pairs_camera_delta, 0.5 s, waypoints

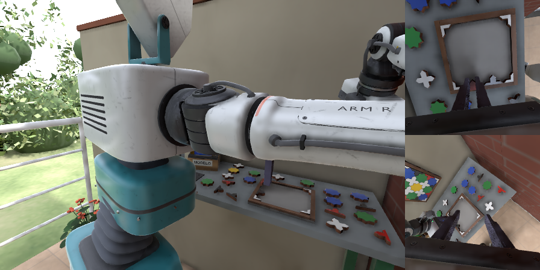R 378 33 507, 12 76 64, 7 63 -77, 70. L 262 185 777, -2 98 21, -50 18 -85, 15. Base. Camera 390, 2 -98 -22

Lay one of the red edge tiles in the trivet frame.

R: position x=+0 y=+0 z=+0 | L: position x=+0 y=+19 z=+5 rotation rx=+0.1 ry=-0.8 rz=-0.3 grip=+15 | base forward=+0 left=+0 turn_left=+0.0
